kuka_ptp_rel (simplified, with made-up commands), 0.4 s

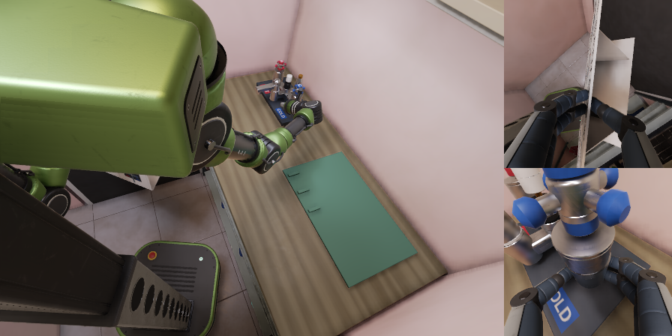R joints 38 33 53 61 -73 31, 719 -540 905, 76 -16 -62, -21 -98 0, 43, tips 0 -29 145, 12 33 147, -12 30 147. L joints -8 -4 142 -5 -103 160, 404 223 1033, -3 29 -96, 94 -32 -13, 0, tips 0 7 144, 12 -6 146, -12 -7 146. Torso joints 663. Base. Camera -175 -321 1671, 56 -4 -82, 5 -100 8

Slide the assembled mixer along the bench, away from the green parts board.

R: PTP_REL {A1 -1.97, A2 7.09, A3 -12.47, A4 1.58, A5 4.09, A6 -4.07}
R: GRIP(27.8)
L: PTP_REL {A1 -0.06, A2 -0.11, A3 0.20, A4 -0.05, A5 -0.04, A6 0.03}
